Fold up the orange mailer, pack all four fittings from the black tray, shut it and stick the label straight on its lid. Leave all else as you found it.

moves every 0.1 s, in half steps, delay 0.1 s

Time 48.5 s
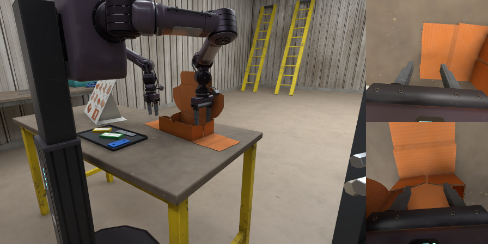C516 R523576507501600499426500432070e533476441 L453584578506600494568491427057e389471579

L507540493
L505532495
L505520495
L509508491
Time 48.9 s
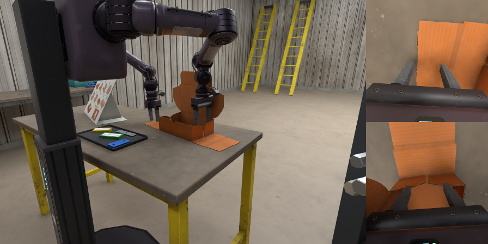C516 R523576507501600499426500432070e533476441 L455593577506600494568491427057e393476579

L512502488
L510502487
L505500493
L503494492496502497500
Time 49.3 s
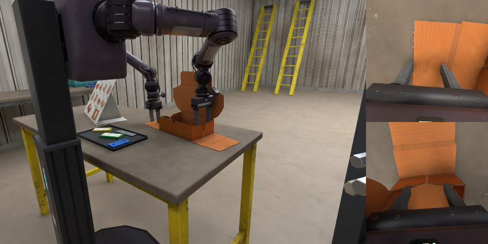C516 R523576507501600499426500432070e533476441 L456594575505600495568492427058e395477578

L503486492495502495500
L505478493493500495500
L507470491493500493500
L510464489491500491500
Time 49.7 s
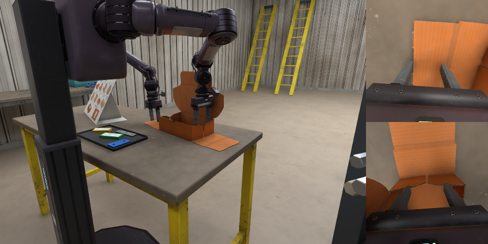C516 R523576507501600499426500432070e533476441 L456591575507599492568489427058e392476579

L512462486487500490500
L515462482486502488500
L517462480486502488500
L519464479484500486500
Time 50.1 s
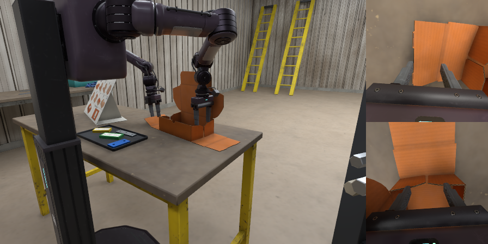C516 R523576507501600499426500432070e533476441 L457584574514598485566480428058e386473579

L522466475484500486500
L522470475486500488500
L517476478488502488500
L500484500
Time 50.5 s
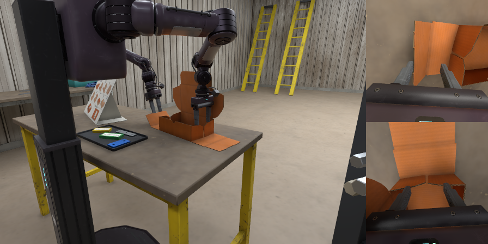C516 R523576507501600499426500432070e533476441 L461577570522595476565467431057e382472579

L478498523e482494501
L466530537e490504501
L466562535
L481572519
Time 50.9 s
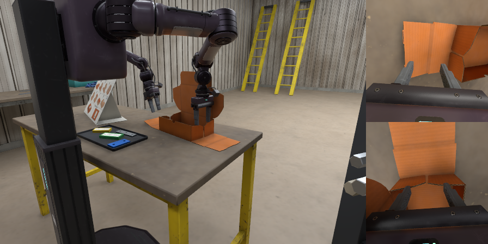C516 R523576507501600499426500432070e533476441 L457577574525593473563463431057e378472579

L500562500
L512536486
L517508480500498500500
L515480482496498497500
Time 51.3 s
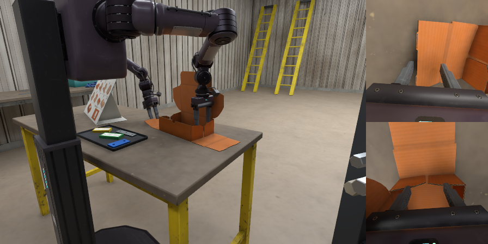C516 R523576507501600499426500432070e533476441 L456590575525593472563463431057e382478579

L512462486495500495500
L514458484493500493500
L517462480493500493500
L519464479489500490500
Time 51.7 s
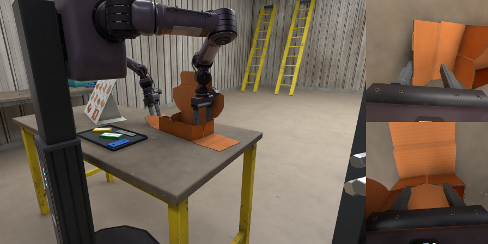C516 R523576507501600499426500432070e533476441 L459584572528591470562458433057e379476579

L522466477488500488500
L520472475486502488500
L520482477488500488500
L517504480495498491500
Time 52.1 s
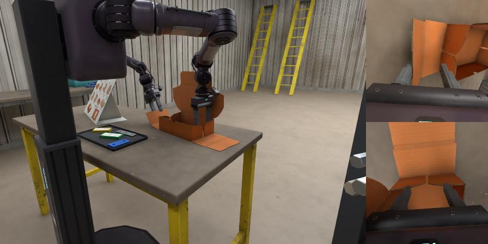C516 R523576507501600499426500432070e533476442 L463577568535585462558448437057e376476579

L517520482501496492500
L517516480509492493500
L517500480517492496500e496494499
L517484480520492499500
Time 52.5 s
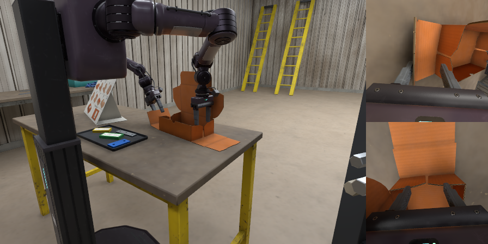C516 R523576507501600499426500432070e533476442 L465579565541584464557446438057e375478578

L519472481522492499500
L524468475518492499500
L527466470514494500500
L532466464
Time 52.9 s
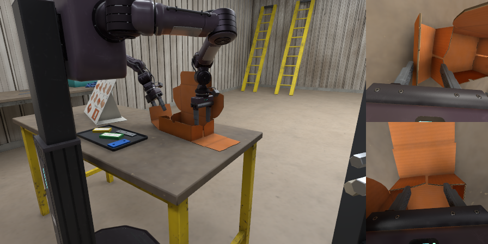C516 R523576507500600499426500432070e533476442 L469574561543588480561456434057e374475578

L536466459502500500500
L539474455504500503500
L541484454507500507500
L543494454509500509500e581488500
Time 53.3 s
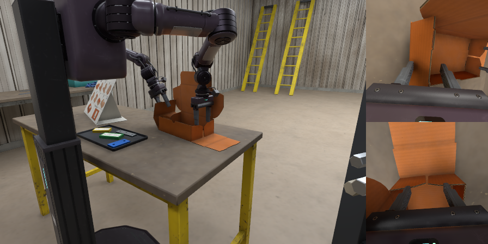C516 R523576507501600499426500432069e533476441 L476567553542589485562460433057e381473579

L543500454511500510500
L539506455511500508500
L537514457511500508500
L534522461512500512500
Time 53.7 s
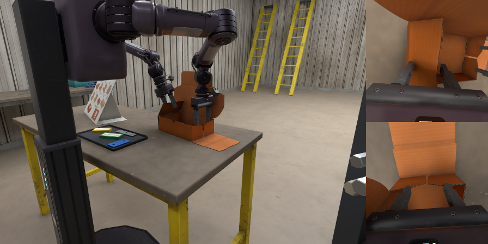C516 R523576507501600499426500432069e533477441 L485566544536593492564469430057e398472578

L534526461514500514500
L526534472514500512500
L514538484513500510500
L505540495511500508500
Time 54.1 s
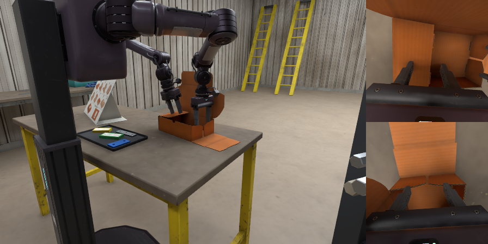C516 R523576507501600500427500432069e533476441 L491572537526597502567484427057e417473572

L500542500507500507500
L495544505503500505500
L491540509502500502500
R499516496500500500500 L493526507
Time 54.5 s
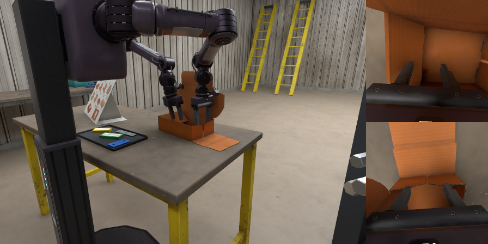C516 R523576507500600500427500432070e533477441 L491580537520598509567493426056e424477568

hold
hold
hold
L497506506498484498460
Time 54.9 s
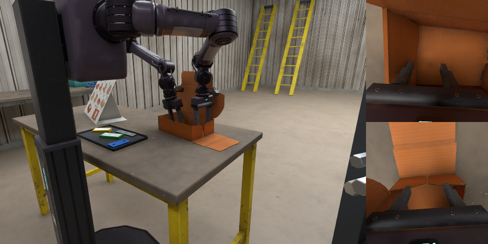C516 R523576507501600500427500432070e533476441 L491583538520598509567493426056e424478568

L499508510496468497460
L500512514496452497460e503516496
L502514516495442495500e503522494
L500514514493436493500e501526494
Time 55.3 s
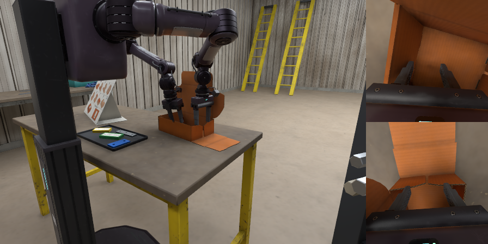C516 R523576507501600500427500432070e533476441 L491584539520597512581490443056e424480568

L501514518493432493460
L504512517495434493468
L502512516495434495500
L504512517493434495500
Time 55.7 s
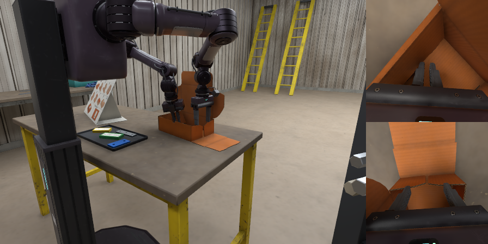C516 R523576507501600500427500432070e533476441 L491587543518597516598484489003e423486567

L504512517493434493500
L502514516495434493500
L502514514495436495500
L502510512495446495500e510514489
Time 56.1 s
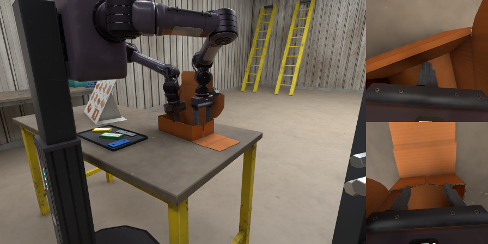C516 R523576507501600500427500432070e533476441 L492589546513597519590480538000e423492565

L501508510495460495500
L499512508489478494500
L497520506483492493500
L495524503481498491500
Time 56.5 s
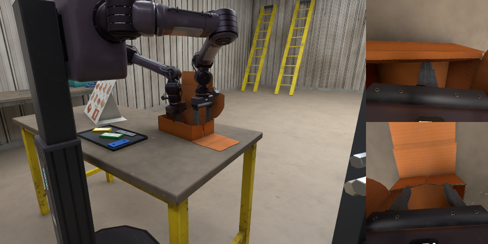C516 R523576507500600500427500432070e533476441 L492591548511598517573480565000e423495565

R499512496 L498524502485500490500
R499494496 L498520500491502493500
R499472494500498500500
R508456489500488500500
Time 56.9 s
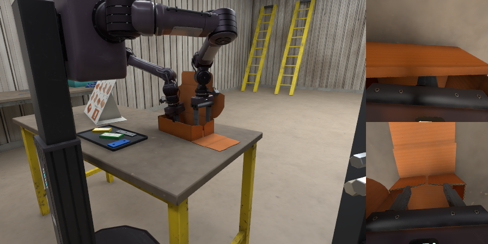C516 R523575507501600499427500432069e533476441 L492594548517598507571483568000e416496567

R513456478500474500500
R520476462500458500500
R523496453500444500500
R528504448500438502500e507480453
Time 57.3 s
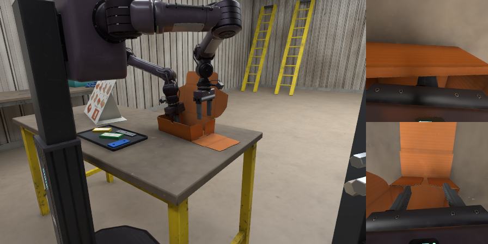C516 R526568502501600500441501419069e535471435 L492594548517598507571483568000e416496568

R530506446500438502500
R528506448500440500500
R528508449500440500500
R531512456502438500500
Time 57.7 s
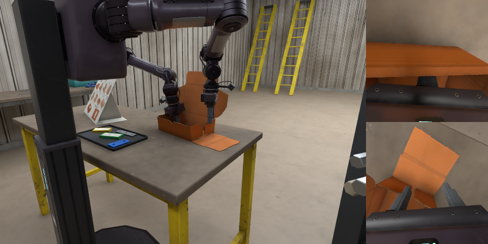C516 R532569490500600500483500401069e536468424 L492594548517598507571483568000e416496567

R530522460502438500500
R533532466504438501500
R536538477508440503500
R533540481508444503500e500504488
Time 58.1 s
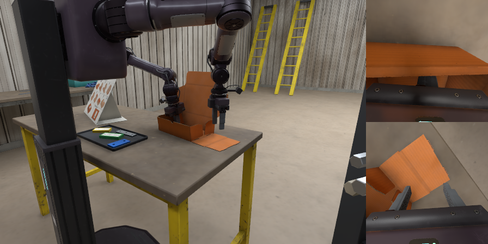C516 R539573481499600502530502405069e536468415 L492594548517598507571483568000e416496567

R529538482508448503500
R524528487506460501500e499514496
R515520492504474501500e499520494
R507508497502486500500e501514496
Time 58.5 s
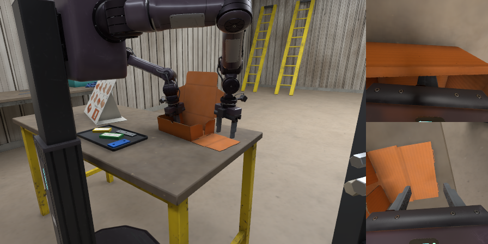C516 R546582477495600506563508423069e535470413 L492594548517598507571483568000e416496567

hold
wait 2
R500500502
hold
R497510504500500500487
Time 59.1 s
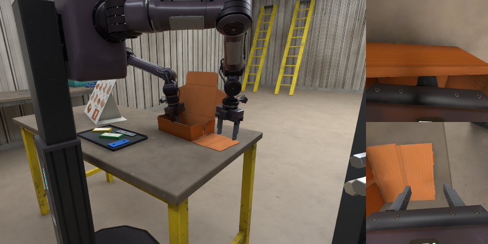C516 R547583477494600507568509427069e535472412 L492594548517598507571483568000e416496567

R497526506
R497538506
R497542508
R495536507
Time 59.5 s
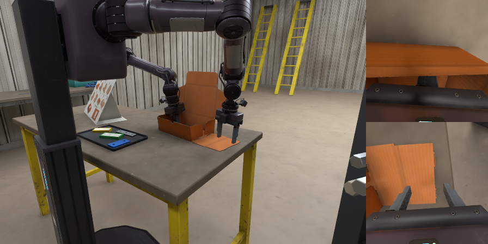C516 R547588477494600507568509427069e536474415 L492594548517598507571483568000e416496567

R495526505
R495514507
R490506513
R488504514
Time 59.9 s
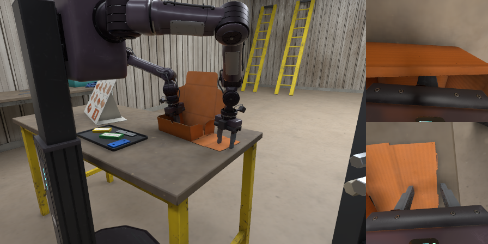C516 R546594478494600507568509427056e536477417 L492594548517598507571483568000e416496567

R488502512
R491498509
R495492505503500505500
R495484507505500505500
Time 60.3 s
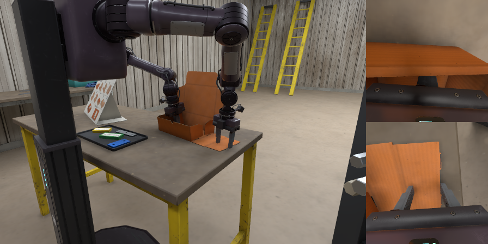C516 R545594480495600506568508427057e536478419 L492594548517598507571483568000e416496567

R493474507507500505500
R493466509511498508500
R490462513511498510500
R486462516512500512500
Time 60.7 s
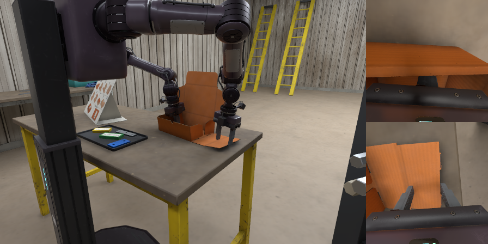C516 R545589480491599510567514427057e535476415 L492594548517598507571483568000e416496567

R483462520514500514500
R481462521516498514500
R480464523516498514500
R478468525514500514500
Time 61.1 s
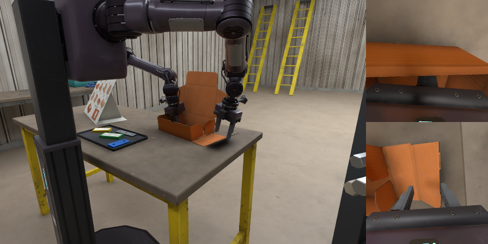C516 R543581482483597519566525429057e535474409 L492594548517598507571483568000e416496567

R478474527514500512500
R488480512511500510500
R510490489
R529514470e499498490
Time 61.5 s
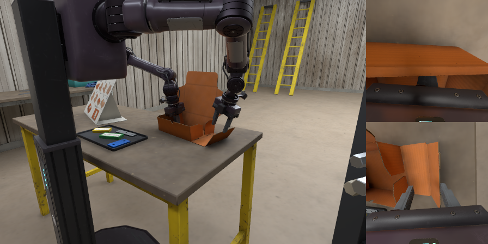C516 R539575485475593527563536431056e534473405 L492594548517598507571483568000e416496567

R536550461502500500500
R527568470
R510570487
R495550507
